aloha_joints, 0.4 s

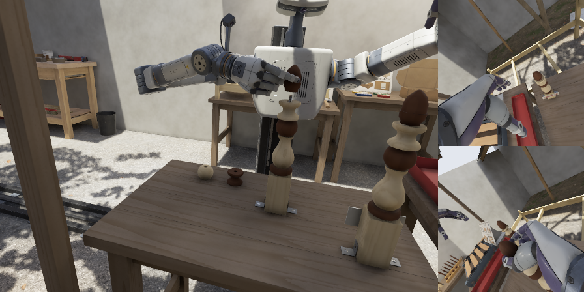R joints 75 60 -63 113 103 -26 69, 546 -83 1070, -8 97 -21, 100 8 0, 19, tips 14 22 124, 15 68 125, 7 45 62, -10 43 56, -22 42 51. L joints 122 35 -78 78 84 -98 42, 588 194 1196, 0 0 -100, -100 0 0, 96, tips 15 12 123, 21 -106 124, 4 -106 125, -13 -107 122, -28 -104 102. Torso joints 549. Base. Camera 1185 -204 1131, -93 -6 -35, -8 100 4
[2.132, 0.619, -1.357, 1.366, 1.469, -1.717, 0.732, 1.00, 0.015, 0.012, 0.123, 0.021, -0.106, 0.124, 0.004, -0.106, 0.125, -0.013, -0.107, 0.122, -0.028, -0.104, 0.102, 1.312, 1.054, -1.097, 1.979, 1.790, -0.460, 1.208, 0.20, 0.014, 0.022, 0.124, 0.015, 0.068, 0.125, 0.007, 0.045, 0.062, -0.010, 0.043, 0.056, -0.022, 0.042, 0.051, 0.549, 0.000, 0.000, 0.000]

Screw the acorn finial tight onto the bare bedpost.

[2.132, 0.620, -1.357, 1.366, 1.470, -1.717, 0.732, 1.00, 0.015, 0.012, 0.123, 0.021, -0.106, 0.124, 0.004, -0.106, 0.125, -0.013, -0.107, 0.122, -0.028, -0.104, 0.102, 1.288, 1.053, -1.098, 1.977, 1.797, -0.445, 1.192, 0.04, 0.015, 0.038, 0.121, 0.017, 0.052, 0.121, 0.007, 0.045, 0.062, -0.010, 0.044, 0.055, -0.022, 0.042, 0.051, 0.549, 0.000, 0.000, 0.000]
